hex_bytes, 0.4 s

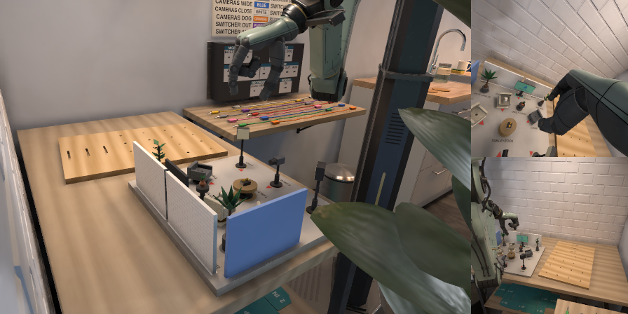R 38 138 691, -17 98 -5, -95 -17 -26, 31, tips 19 21 149, 19 91 150, 8 52 89, -14 48 79. Base. Camera 397, 2 40 92, 100 -5 0

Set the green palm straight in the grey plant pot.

done
